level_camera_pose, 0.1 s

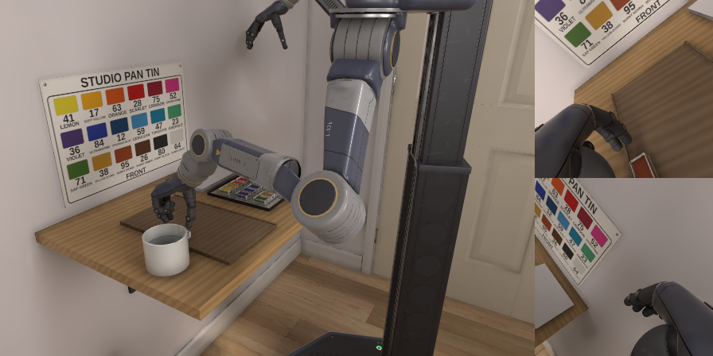R -1 86 1370, 0 100 0, -98 0 18, 96, tips 15 -12 123, 21 106 124, 4 106 125, -13 107 122, -28 104 102. L -210 440 832, -3 100 1, 89 3 -46, 44, tips 15 -17 124, 23 -76 125, 7 -76 125, -10 -40 66, -22 -40 59. Base. Camera 495, 0 37 93, 100 0 0
R500521593500600500402500518096t500500500i500500500m500500500r500500500l500500500 L448610458497600501589503454044t500500500i500500500m500500500r500500500l500500500 B500500500

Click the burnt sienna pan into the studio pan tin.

L449610457498600501589502454044i500501500
